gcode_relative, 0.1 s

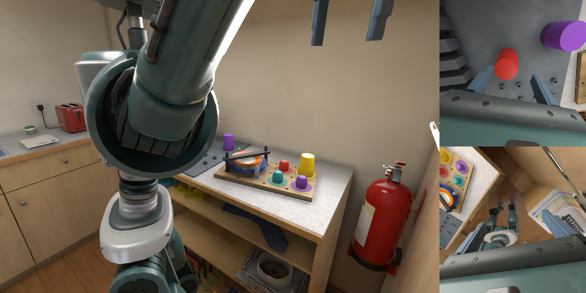R 360 -209 1374, 0 0 -100, 0 -100 0, 110. L 313 666 973, 2 -1 -100, 25 -97 2, 76. Base. Camera 53 -538 1341, 25 89 -37, 96 -28 -2

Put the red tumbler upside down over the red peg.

T2 G91 G1 X-1.9 Y2.5 Z-1.8 A-0.2 B0.2 C0.2 S75.7
